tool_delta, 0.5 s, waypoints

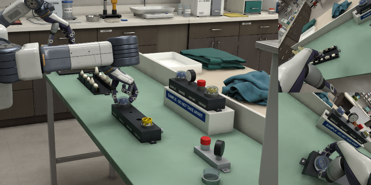R -55 533 1608, -1 100 0, 97 1 24, 44, tips 13 16 124, 25 75 125, 6 76 125, -10 43 56, -22 42 51. L -333 346 1803, 0 100 0, -77 0 -64, 96, tips 15 12 123, 21 -106 124, 4 -106 125, -13 -107 122, -28 -104 102. Base. Camera 605, 0 30 95, 100 -1 0

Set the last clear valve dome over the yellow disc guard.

R485503477500500500519t502492500i499510500m500510500r500498508l501497506 L500499500500500500500 B500500500
